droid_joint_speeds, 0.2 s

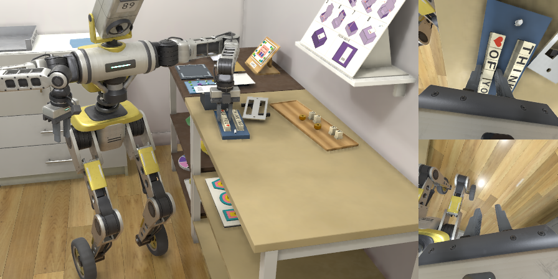R joints 114 77 -102 136 -74 100 -148, 270 -282 103, -12 -6 -99, 47 -88 0, 30. L joints 89 93 -92 134 -92 88 16, 283 347 33, 0 0 -100, 43 90 0, 30. Torso joints 299. Base. Camera 1723 -636 792, -76 48 -44, 53 85 1

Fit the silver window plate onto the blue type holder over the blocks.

[0.00, 0.00, 0.00, 0.00, 0.00, 0.00, 0.00, 0.73, 0.06, 0.00, 0.09, 0.01, 0.10, 0.11, 0.00, 0.73, 0.000, 0.000, 0.000, 0.00]
